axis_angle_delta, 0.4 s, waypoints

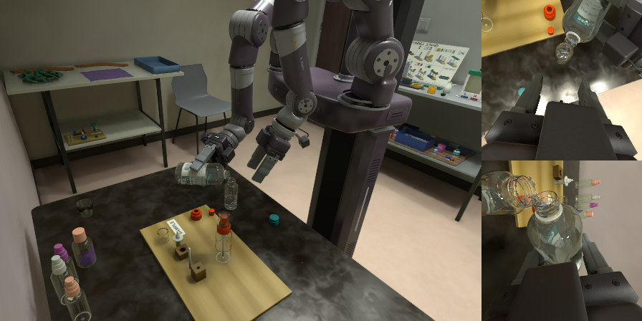R 461 42 96, 79 45 -42, 34 25 91, 61. L 322 114 118, 44 -13 -89, -27 -96 0, 62. Base. Camera 673 730 537, -39 -79 -48, -91 42 4

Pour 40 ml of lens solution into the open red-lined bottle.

right position: 0.0 0.0 0.0; rotation: 0.43 -0.90 0.06 0.1; gripper: 5.4
left position: 0.0 0.0 0.0; rotation: -0.57 -0.65 0.51 0.1
base: 0.0 0.0 0.0
